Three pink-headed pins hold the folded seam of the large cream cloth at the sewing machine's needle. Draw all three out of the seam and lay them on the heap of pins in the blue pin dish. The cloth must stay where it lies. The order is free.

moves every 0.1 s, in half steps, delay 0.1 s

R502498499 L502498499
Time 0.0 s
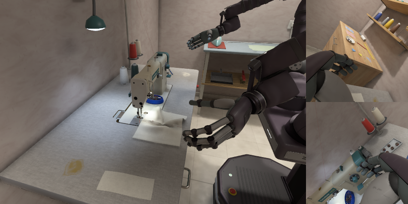C530 R565551508441528424430530565114t515476637i521609641m504609641r487610636l472611618e682487489 L525566344408530526524491597114t515524637i521391641m504391641r487390636l472389618e643487336

Rm500498500
Ri498500500m500476498r500488501l500497502
Ri496500500m501443479r501451491l498472508
Ri495500500m502433452r502429464l501433494
Ri496500500m502455446r504440438l505424460
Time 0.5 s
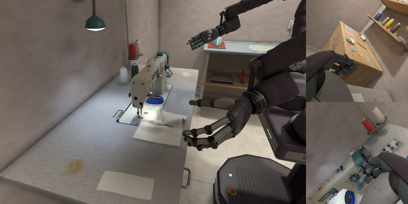C530 R565551508441528424430530565091t515475637i517609641m505553619r489560625l470578626e682487489 L525566344408530526524491597114t515524637i521391641m504391641r487390636l472389618e643487336

Rm502482463r503471451l507454439
Rl504487453
Rm500499495r500499492l502502483
Rr500501493l501501495
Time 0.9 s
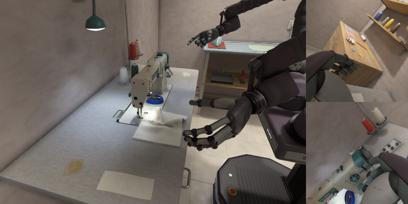C530 R565551508441528424430530565082t515475637i515609641m507535582r492531577l477531566e682487489 L525566344408530526524491597114t515524637i521391641m504391641r487390636l472389618e643487336

Rl501501497 Lt508495502i500496499m500499500
Rl500501497 Lt538472503i502482494m500491500r500495499l500499500
Lt566435490i503471487m500467495r498482496l497494496
Lt562403466i505460475m500458490r497466489l494487491
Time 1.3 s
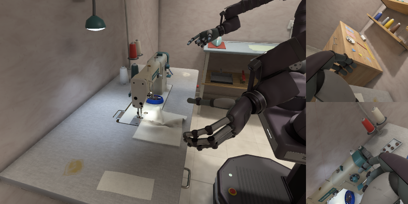C530 R565551508441528424430530565082t515475637i515609641m506535580r492533570l478532563e682487489 L525566344408530526524491597107t555498640i523373635m504378641r487383635l472389618e643487336

Lt518392447i504474482m500454478r496463483l489479483
Lt483420456i502487490m500475484r496473484l489479481
Li501492491m500487489r498486489
Lt483486494m500494494r499492493
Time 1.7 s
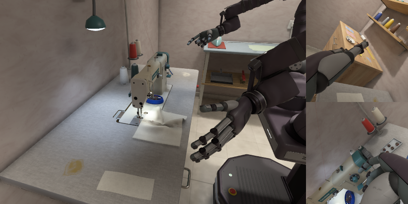C530 R565551508441528424430530565082t515475637i515609641m506535580r492533570l478532563e682487489 L525566344408530526524491597035t575391587i526347617m504335621r483346618l461370603e643487336

Rt500501500i500499500 Lt491494498r499495494l499495493
R499500491504498502500t500511502i500488500 L494498505497504502500l499497496
R492504476510492503500t500513502i500488500 L481494511492512503500l500497496
R486508453518486507500t500515502i500488500 L462488523486522508500
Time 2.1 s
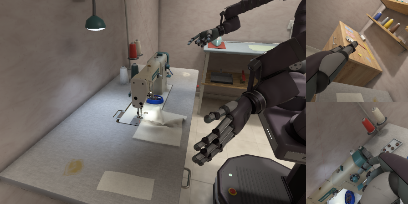C530 R565552508441528424430529565074t515480638i515602641m506535580r492533570l478532563e682487489 L525566344408530527525492596032t562382583i527341609m504330616r481340611l459367601e643487336

R477514435524480510500i500488500 L448484531480530510500
R475516422529476513500i500488499 L441484538477536512500l499497496
R473518416531472512500i500488494 L439484542475538513500
R474520417532472514500t500504498i500488487 L443486544475540513500
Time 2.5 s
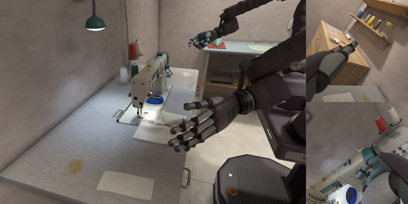C530 R561554497448536422421516560053t515493641i515587640m506535580r492533570l478532563e681487490 L516564350412529539542504591031t561382583i527341609m504330616r481339610l460367601e638487336

R475522419534474512500t500508496i500488484 L448488548475540513500
R475524419532474514500t500511491i500489489 L453490547475540513500
R477524418534474512500t500511486i500489495 L458494548475540513500
R477526420532472514500t499510486i500490499 L463498547475538513500
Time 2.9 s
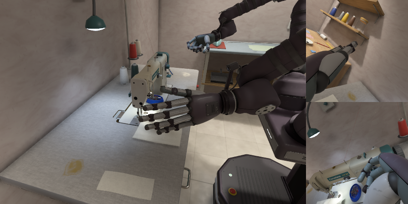C530 R557559483457547423412500548035t516503634i515571623m506535580r492533570l478532563e677488491 L508562359421529554561521577031t561382583i527341609m504330616r481339610l459367601e630488337

R478526422532472514500t499512490i501488499 L465498548475538513500
R477528425531472512500t500510495i502488500 L471502548473540514500
R477528425531474512500t501512498i501495500 L475506548473540514500
R479528427534474512500t501510500i500495500 L480510544475540513500
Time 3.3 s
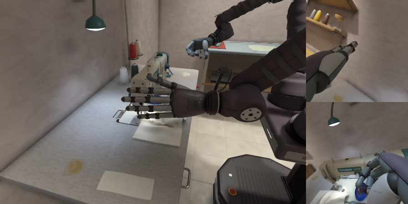C530 R554564470466559427406485532014t515517622i517557623m506535580r492533570l478532563e672488492 L502562368433533566574536557031t561382583i527341609m504330616r481339610l459367601e622490338

R480530428534474512500t501508500 L483512542475540513500
R479532431532474514500t501506500i500497500 L487516539475540513500
R479534431532474514500t500498499i501496498 L490518537475540513500
R478534432532472514500t500504498i502490495m500500497r500500497l500500497 L494522536475540513500
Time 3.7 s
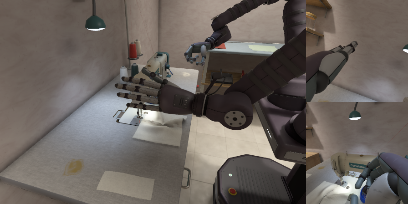C530 R550570459472570434404474514003t516527622i517555623m506535580r492533570l478532563e665489493 L500565375447540575581549532031t561382583i527341609m504330616r481339610l459367601e615493338

R477534435532472514500t500502500i500499500m500500501r500499500l499500500 L498526534475540513500
R476534436532472514500m500500501l500500501 L501528532475540513500
R475536439532474514500i499502501r500500502l500500501 L502532526475540513500
R475536439532474514500t501501500i500502500 L505534524475540513500
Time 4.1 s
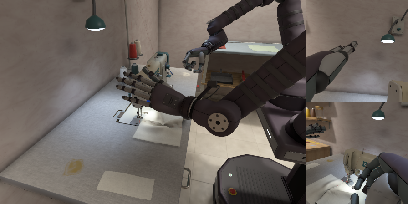C530 R546577449476579444406466492000t516529621i517553623m507535580r492532570l478532563e656491494 L500570381462548579582557505031t561382583i527341609m504330616r481339610l459367601e608497337

R473538443534474512500i500501500 L506540518475538513500
R472538444534474512500 L509542516475540513500
R471538447532474514500 L509546513475540513500
R469540448532474514500 L510548507474540512500
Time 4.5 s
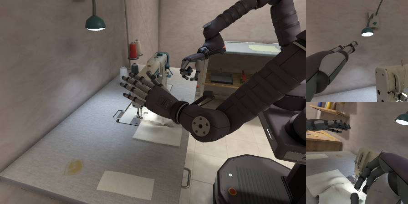C530 R541585438477588458413463469000t517530621i517554623m507535580r492532570l478532562e644494492 L501579384477558578574562475031t561382583i527341609m504330616r481339610l459367601e600503335

R468540449532474514500 L511550505475540513500
R465540452532474514500 L512552499475540513500
R463542453534474512500 L511556495475540513500
R460542455534474512500 L510558490474540512500
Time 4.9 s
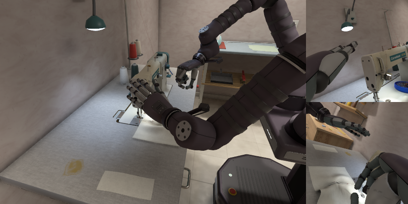C530 R535591432476592470420464452000t517530621i517554623m507535580r492532570l478532562e637496489 L503587384489567573562562452031t561382583i527341609m504330616r481339610l459367601e595507335

R458542456534472512500 L509560489474540512500
R455544459532472514500 L507562482474538512500
R452544461532474514500 L506564481475540513500
R447546462532474514500 L505568476475540513500
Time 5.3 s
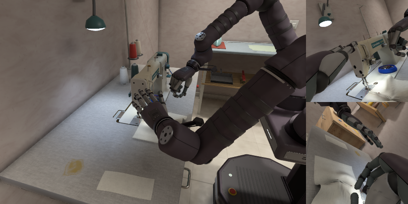C530 R528599425473595484432470433000t517530621i517554623m507535580r492532570l478532562e627499480 L505598382499577563545557431031t561382583i527341609m504330616r481339610l459367601e588514335

R443546462532474514500 L503570473475540513500
R438548463532474514500 L499574471472540513500
R434548464532474514500 L495574466472540513500
R431548466532474514500 L491576464472540513500
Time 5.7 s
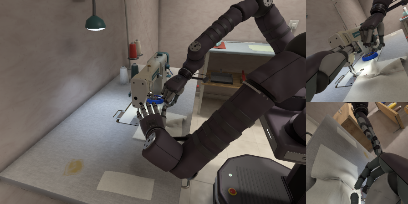C530 R517607419468595497445479419000t517530621i517554623m507535580r492532570l478532562e617504469 L505611376506586550522548415031t561382583i527341609m504330616r481339610l459367601e580523336

R429548467532474514500 L491576460474538512500
R432546471532474514500 L488572459475536510500
R436540473529476513500 L487564458477534512500
R446532477524480510500 L486552463480530510500
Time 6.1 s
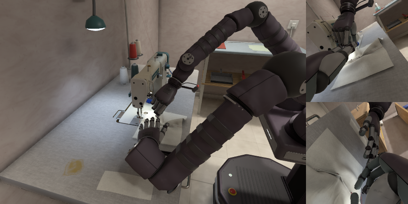C530 R505615414461592509460492409000t517530621i517554623m507535580r492532570l478532562e607513456 L503624369510593535499535406031t561382583i527341609m504330616r481339610l459367601e573534338

R460524482519484509500 L490540470484524509500
R476514490512490506500 L494524482491514504500
R489506495
L500502497
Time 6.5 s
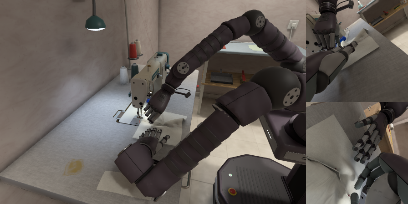C530 R498619412456588515469500405000t517530621i517554623m507535580r492532570l478532562e602521448 L501631363510596526486527405031t561382583i527341609m504330616r481339610l459367601e569543340

hold
R501498502
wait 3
R504496502 L504496502
L504494502
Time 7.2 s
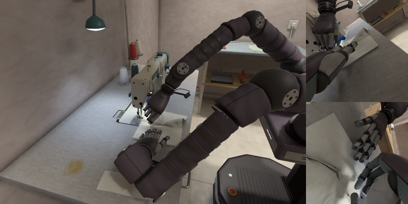C530 R497620412455588515469500405000t517530621i517554623m507535580r492532570l478532562e602521448 L501631363510596526486527405031t561382583i527341609m504330616r481339610l459367601e569543340

hold
hold
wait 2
L501502502
L501508502
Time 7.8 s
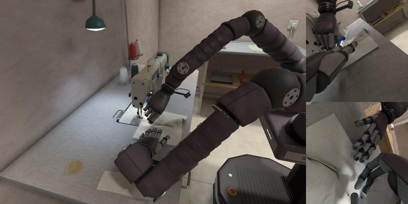C530 R498619412455588515469500405000t517530621i517554623m507535580r492532570l478532562e602520448 L501631363510596526486527405031t561382583i527341609m504330616r481339610l459367601e569543340

L501512502
L503514500
L503514500
L503514500
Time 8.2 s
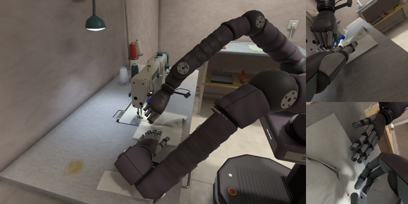C530 R498619412455588515469500405000t517530621i517554623m507535580r492532570l478532562e602520448 L501633363510596526486527405031t561382583i527341609m504330616r481339610l459367601e569544340

L503512500
L503512500
L503512500
L502512503
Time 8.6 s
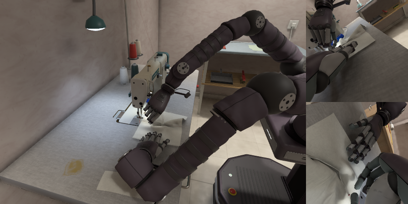C530 R498619412455588515469500405000t517530621i517554623m507535580r492532570l478532562e602520448 L501636363510596526486527405032t561382583i527341609m504329615r481339610l459367601e568545340

L502512503
L502510503m500502503r500500502
Ll499496495
L503508500m500504505r501502503
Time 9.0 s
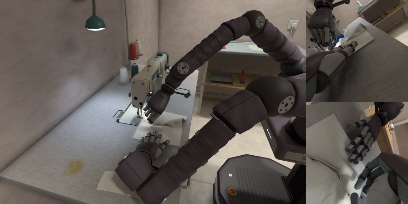C530 R498619412455588515469500405000t517530621i517554623m507535580r492532570l478532562e602520448 L501637363509596528486529405033t561382583i527341609m504326613r481336608l459367600e568547339

Li500500501m500505506r501503504l499496494
L503508500m500506507r501504504
Ll499497496
Lm500507508r500503503l500498497
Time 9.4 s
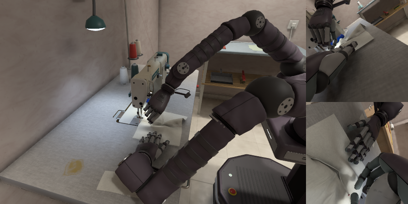C530 R498619412455588515469500405000t517530621i517554623m507535580r492532570l478532562e602521448 L501637363509595529486530406033t561382583i527340609m504326613r482336608l459365598e568548339

R501498502 Lm500508509r500505505
Li500501501r500505506
L504506499m500509510r500505506
Lr500505506
Lm500509510r500506506l499497497
L504508499m500510510r500506506
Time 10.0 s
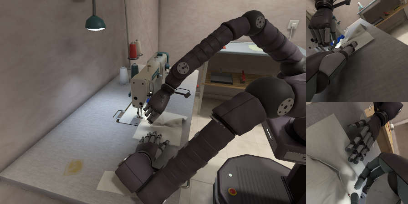C530 R497619412455588515469500405000t517530621i517554623m507535580r492532570l478532562e602521448 L501637364509595529486530406033t561382583i527341610m504327614r482337609l459366599e568548339

R501500502 L504510499m500510511r500506506l499497496
R498504504
R496508505 Lm500510511r500505506l500501500
R496510508
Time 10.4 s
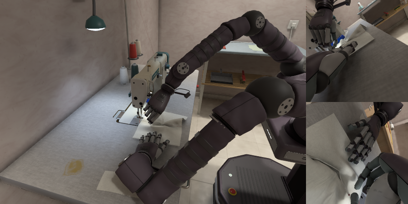C530 R497620412455588515469500405000t517530621i517554623m507535580r492532570l478532562e602521448 L501637364509595530486531406032t561382583i527341610m504328614r482338610l458363595e568548339

R496510505 L503510498m500511511r500506507
R498508504
R500506503 Lm500511512
R500506503
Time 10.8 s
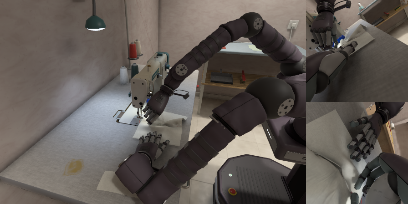C530 R496622413455588515468500405000t517530621i517554623m507535580r492532570l478532562e601523448 L501637364509595530486531406032t561382583i527341610m504328615r482339611l459364596e567548339

R501506502 Lm500511512
hold
R503504500 Lm500512512
R501504502
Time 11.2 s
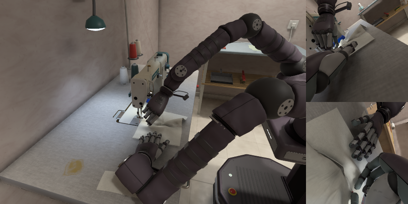C530 R496623413455588515469500405000t517530621i517554623m507535580r492532570l478532562e601523449 L501637364509595530486531406032t561382583i527341610m504328615r482339611l459364596e568548339

R501506502
R501506502
R503506500
R503504500
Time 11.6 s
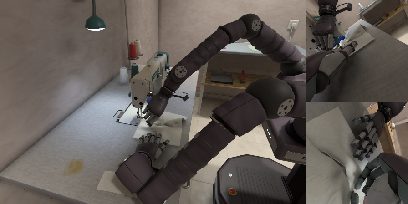C530 R496624413455588515468500405000t517530621i517554623m507535580r492532570l478532562e600524449 L501637364509595530486531406032t561382583i527341610m504329616r482339611l459364596e567548339

R503506500 Lm500512512
R501498502
Rt500501501
Ri499501501
Lm500513512
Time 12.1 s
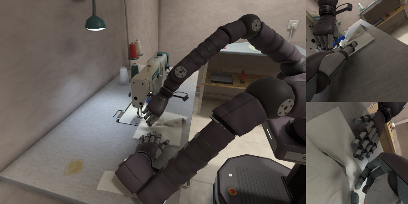C530 R496624413455588515469500405000t517531621i517553622m507535580r492532570l478532562e600524449 L501637364509595530486532406032t561382583i527341610m504329616r482339611l459364596e567549339

Lr500505505
hold
R503498500
Rt500499500 Lm500513512
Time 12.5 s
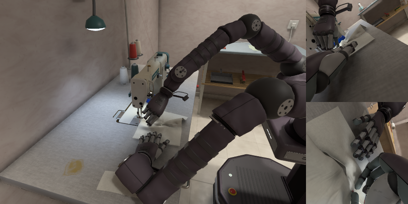C530 R496624413455588515469500405000t517531622i517554623m507535580r492532570l478532562e600524449 L501637364509595530485532406031t561382583i527341610m504329616r482339611l459364596e567548339

Lr500504505
Lm500514513
Lm500514514
Ri500499500
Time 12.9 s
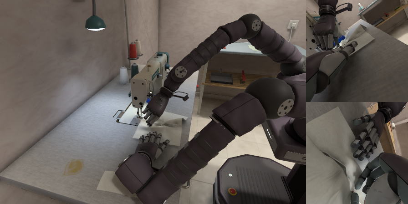C530 R496624413455588515469500405000t517530622i517554623m507535580r492532570l478532562e600524449 L501637364509595530485532406031t561382583i527341610m504330616r482339611l459364596e567548339

Lr500504504
hold
Lm500513513
R506496501
R509496499t501505500i501495500
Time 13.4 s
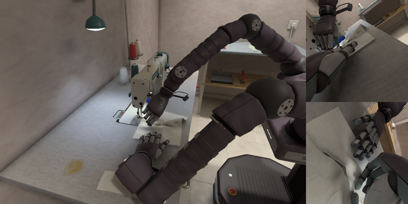C530 R496624413455588515469500405000t517530622i517553623m507535580r492532570l478532562e600524449 L501637364509595530486532406031t561382583i527341610m504329616r482339611l459364596e567549339

hold
Ri500495500
Ri500494500
Rt500501500
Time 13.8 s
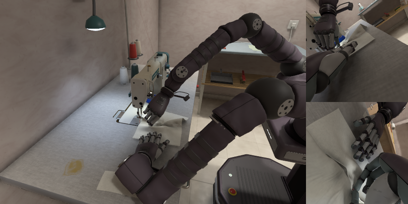C530 R497624412455588515469500405000t518535622i517549624m507535580r492532570l478532562e601523449 L501637364509595530486532406031t561382583i527341610m504329616r482339611l459364596e567549339

Rt500502500i501494499 Lr500503503
Rt500499499i501498498
R501500502t500502498i501495497m500501499r500500498l500500499
Rm500500496r500500496l500500497
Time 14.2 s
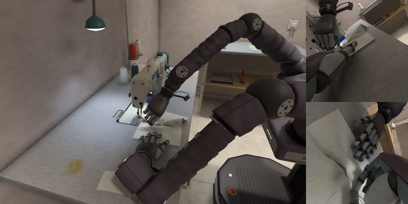C530 R497624412455588515469500405000t518534622i518546623m507535580r492532570l478532562e601523449 L501637364509595530486532406032t561382583i527341610m504329616r482339611l459364596e567549339

hold
Rm500500496r500500496l500501497
Rm500500496r500501497l500501497 Lm500513514
R501498502r500501497
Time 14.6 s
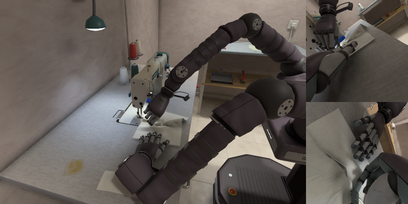C530 R497624412455588515469500405000t518533621i518545623m507535575r492532565l478532559e601523449 L501637364509595530486532406032t561382583i527341610m504329616r482339611l459364596e567549339

R501494502m500501497l500501498
R504488502t500503499i501498498m500501499
R507480500t500501500i500502499m500500503r500500502l500500502 Lm499514514
R509478499t499498500i499507500m500500503r500499506l500498505 Lr499502503
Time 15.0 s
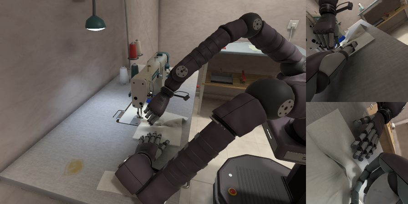C530 R497623413455588515469500405000t518533621i518545623m507536572r492533563l478533556e601523449 L501637363509595531486532406032t561382583i527341610m504329616r482339611l459364596e567549338

Rt499497500i499508500m500500503r500499507l500499506
Ri499506500m500500503l500499504 Lm499514513
hold
Rm500500503 Lm500513512
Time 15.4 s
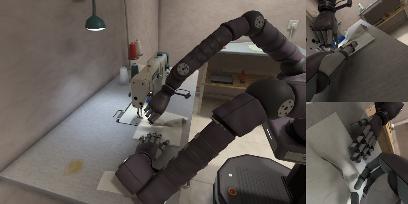C530 R498621412455588515469500405000t517531621i517553623m507535576r492532570l478532562e602521449 L501637364509595531486532406032t561382583i527341610m504329616r481339612l459364596e567549338

Rm499500503
Lr500503502
hold
Rm500500501 Lr501503502
R502498499 Lr501502502
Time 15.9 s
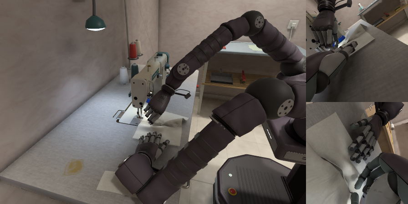C530 R498621412455588515469500405000t517531621i517554623m506535579r492532570l478532563e602521449 L501637364509595530486532406032t561382583i527341610m504329616r481339611l459364596e567549339

Lm499513513
hold
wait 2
R500502503
R497506502497500500500 Lm499514514
